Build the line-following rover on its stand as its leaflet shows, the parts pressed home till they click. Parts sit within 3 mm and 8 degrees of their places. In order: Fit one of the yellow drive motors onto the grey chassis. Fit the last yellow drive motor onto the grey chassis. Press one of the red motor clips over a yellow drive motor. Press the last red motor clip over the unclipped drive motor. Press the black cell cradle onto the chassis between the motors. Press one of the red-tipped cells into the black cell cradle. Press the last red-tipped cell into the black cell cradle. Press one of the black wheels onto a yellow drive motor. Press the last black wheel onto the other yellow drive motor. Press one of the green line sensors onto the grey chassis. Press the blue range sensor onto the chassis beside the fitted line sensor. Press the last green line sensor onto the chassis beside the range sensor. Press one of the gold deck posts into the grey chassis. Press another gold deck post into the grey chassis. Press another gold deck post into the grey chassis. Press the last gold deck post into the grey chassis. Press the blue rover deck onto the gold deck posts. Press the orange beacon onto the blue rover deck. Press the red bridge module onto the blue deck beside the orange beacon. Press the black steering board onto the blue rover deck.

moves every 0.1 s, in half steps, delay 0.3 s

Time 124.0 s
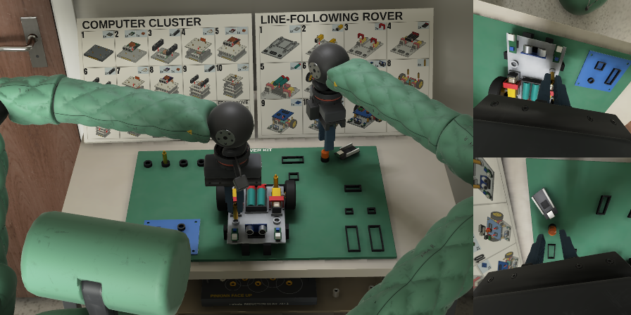C539 R538782605500600501524501403030e605726497 L487776547500600500400500502008e362716564

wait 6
L496500498
L496506498500498498500
L496510498
L496512500
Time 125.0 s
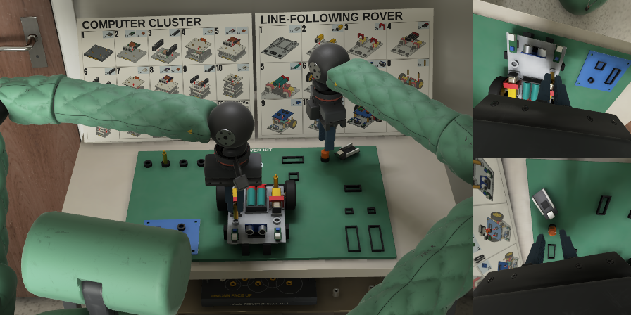C539 R538782605500600500524501403030e605726497 L487776547500600500400500502008e362716564

L498510500
L498508498
L498506498
hold
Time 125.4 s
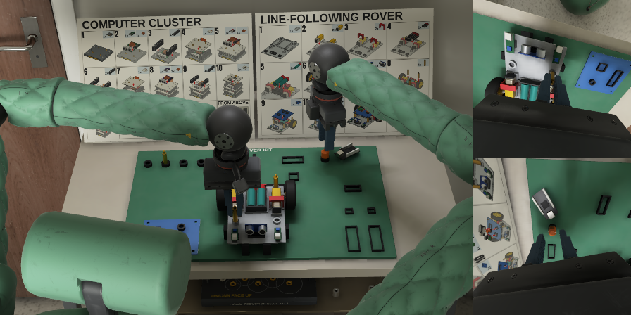C539 R538782605500600500524501403030e605726497 L486779547501600500400501502008e361717564

L498500498
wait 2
L498506498
L498514498
L498520498
L498524498e506518506
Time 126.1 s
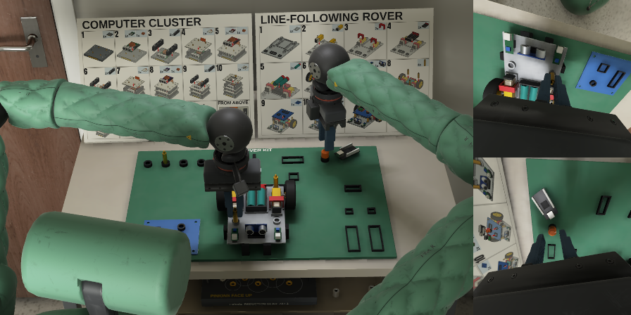C539 R538782605500600500524501403030e605726497 L486780547500600500400500502008e362718564

L498524498e506518506
Le504514504
hold
hold
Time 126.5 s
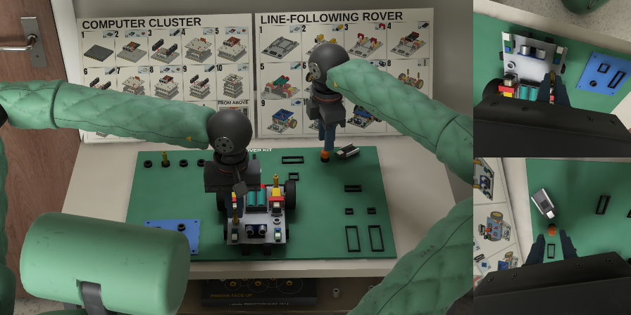C539 R538782605500600501524501403030e605726497 L486781547501600501400501501009e362718564

L498506498
L498496498500500500510
L498494498
hold
